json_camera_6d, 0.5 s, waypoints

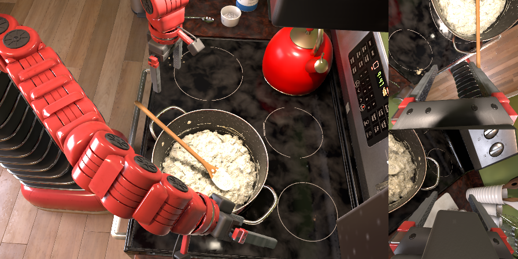R 117 201 641, 70 37 61, 56 24 -79, 80. L -68 -136 813, -5 50 86, -52 73 -45, 80. Camera 1784, 0 -50 -87
{"right": {"position": [0.117, 0.201, 0.641], "rotation": [0.439, -0.898, 0.036, 0.557, 0.241, -0.795], "gripper": 0.080}, "left": {"position": [-0.068, -0.136, 0.813], "rotation": [0.855, 0.468, -0.223, -0.516, 0.729, -0.449], "gripper": 0.080}}

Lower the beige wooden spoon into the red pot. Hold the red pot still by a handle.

{"right": {"position": [0.114, 0.206, 0.629], "rotation": [0.442, -0.896, 0.038, 0.558, 0.241, -0.794], "gripper": 0.080}, "left": {"position": [-0.068, -0.136, 0.814], "rotation": [0.855, 0.468, -0.224, -0.517, 0.729, -0.449], "gripper": 0.080}}
